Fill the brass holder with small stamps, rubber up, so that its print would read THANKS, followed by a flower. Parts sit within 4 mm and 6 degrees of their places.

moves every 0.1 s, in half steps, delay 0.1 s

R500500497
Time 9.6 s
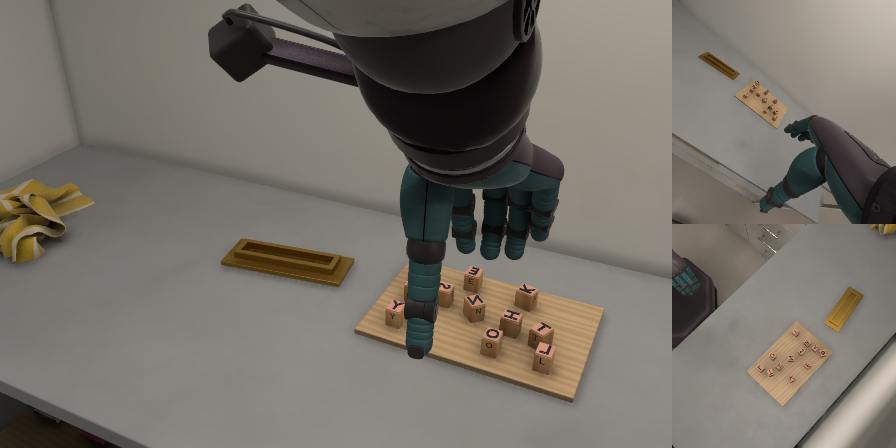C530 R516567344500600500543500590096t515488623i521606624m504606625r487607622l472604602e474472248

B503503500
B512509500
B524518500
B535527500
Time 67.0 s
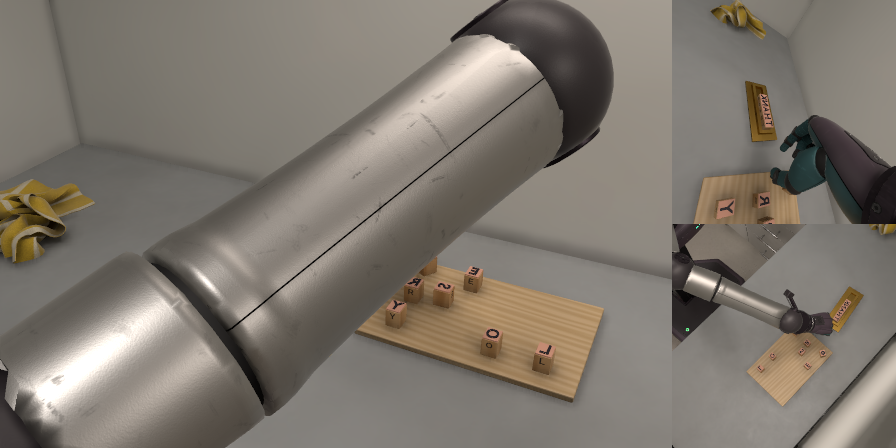C530 R516624453503600503437500578016t516525624i515569626m507544574r490540566l479539559e531540349

R581520445518440484500
R564520456516452488500
R547518466511464491500
R530512480506476495500
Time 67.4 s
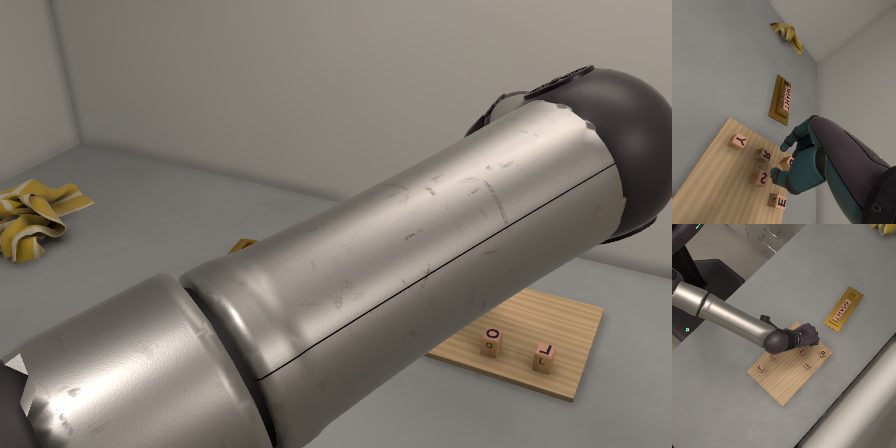C530 R529627445509598515416500554016t516525624i515569626m507544574r490540566l479539559e537547343

R517508487503486498500
hold
hold
hold
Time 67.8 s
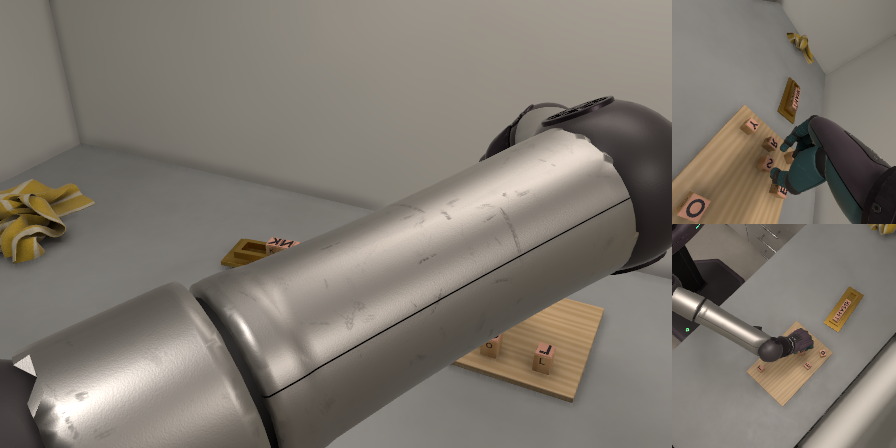C530 R532629443509598518411500546016t516525624i515569626m507544574r490540566l479539559e537549342

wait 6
R497498500
hold
hold
R500506503
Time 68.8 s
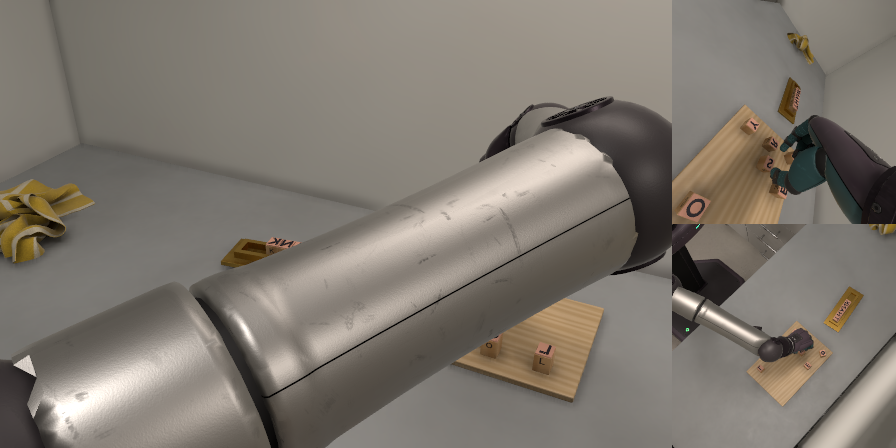C530 R532629444509598518411500546016t516525624i515569626m507544574r490540566l479539559e537549342

R502514506502500499500
R503524508
R505528506
R504532505
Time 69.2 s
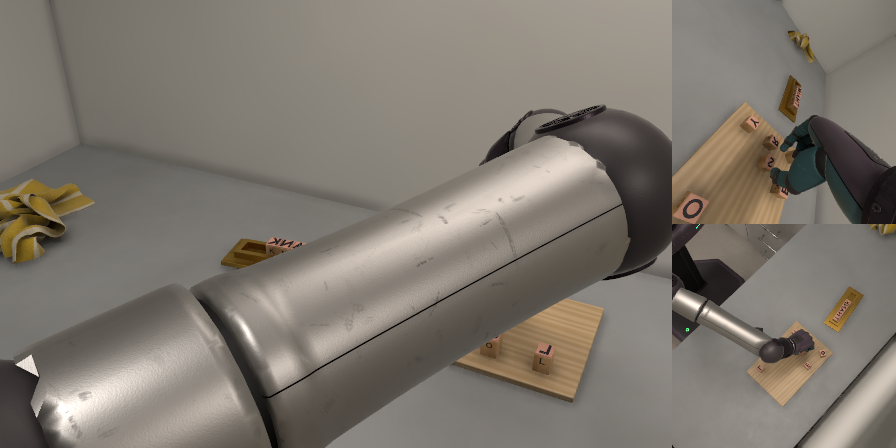C530 R533632445510598519411500546016t516525624i515569626m507544574r490540566l479539559e537552344

R502532503
R500532500
R499526498t499505500i500493500
R499520498
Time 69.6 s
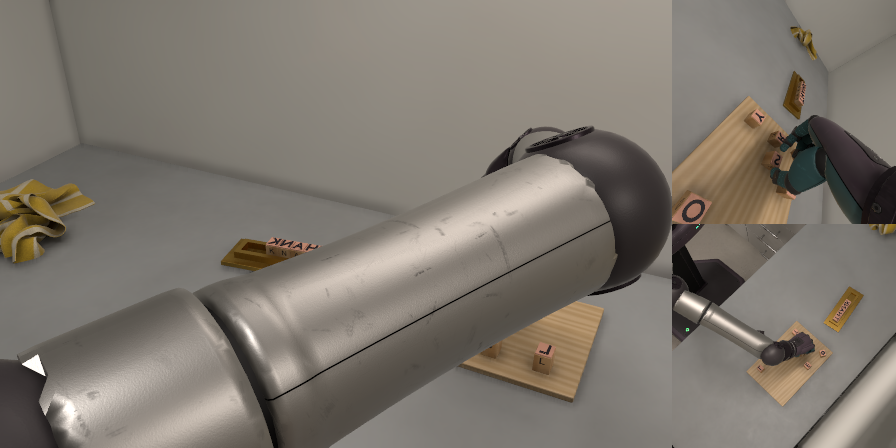C530 R533637445510598519411500547015t515526624i515568626m507543574r490540566l479539559e536555345

R499512498i500493499
R499506498t500499500i500494499
Rt501504499i501494498
Rt501510497i501490497m500500497r500500497l500501498
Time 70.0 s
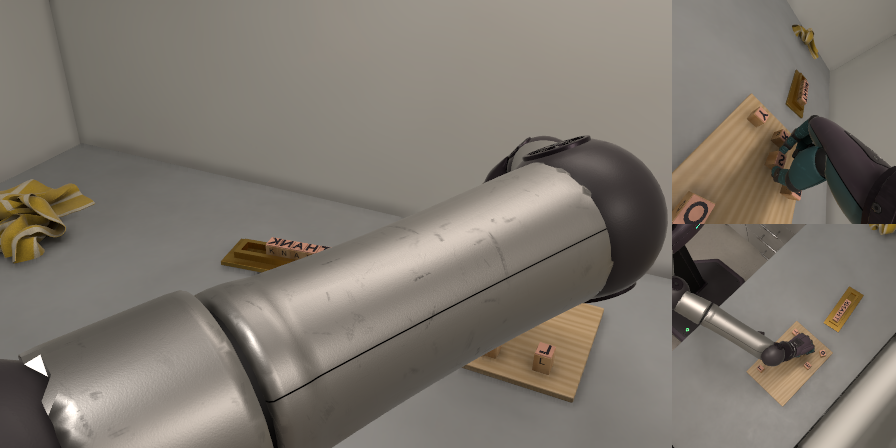C530 R533639445510598519411500546011t515527625i515562626m507543574r490540566l479539559e536556346

Rt501512497l501500497
Ri501492498m500500497r500500497
Rt501509498m500500497r500500497l501500497
R499488498m500500497r500500497
